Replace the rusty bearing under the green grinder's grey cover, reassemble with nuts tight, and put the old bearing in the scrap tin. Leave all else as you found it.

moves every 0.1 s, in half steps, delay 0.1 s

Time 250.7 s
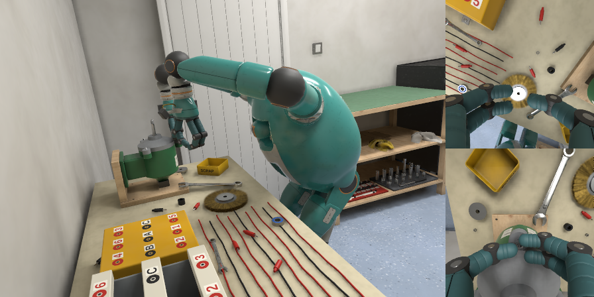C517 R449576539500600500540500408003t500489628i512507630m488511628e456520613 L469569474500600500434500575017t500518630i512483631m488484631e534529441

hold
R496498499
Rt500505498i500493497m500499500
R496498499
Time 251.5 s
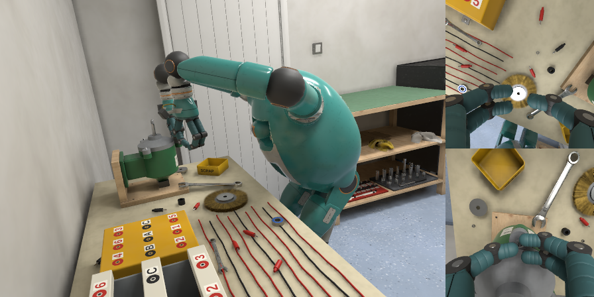C517 R449575539500600500542500409002t500489629i512507631m488509628e456520612 L469569474500600500434500575017t500518630i512483631m488484631e534529441

R498482500
R500484500t500502499i500495497m500501501
hold
Ri500495498
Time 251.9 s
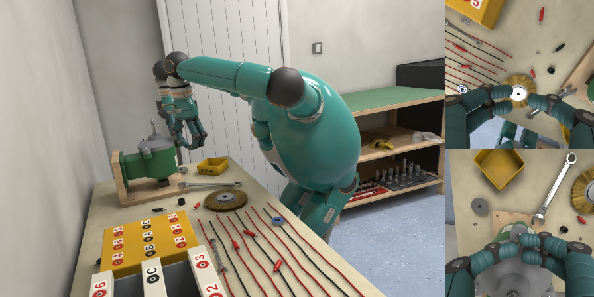C517 R448572539500600500542500409002t500489629i512507631m488509629e456519612 L469569474500600500434500575017t500518630i512483631m488484631e534529441

hold
Rt500502499
Rt500503499i500499500m500499500
Ri500499500
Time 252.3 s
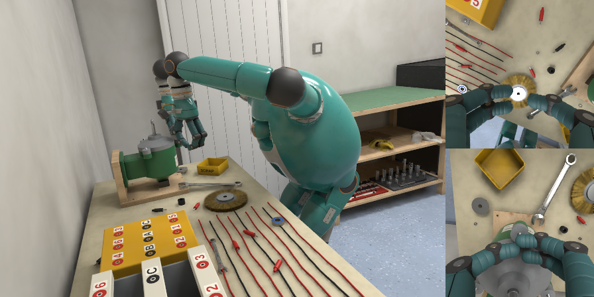C517 R448572539500600500542500409000t500492628i512503629m488509629e456519612 L469569474500600500434500575017t500518630i512483631m488484631e534529441

hold
Rt500498500i500503500m500502500
Rt500492501i500510501m500506501
Rt500489502i500513501m500508501
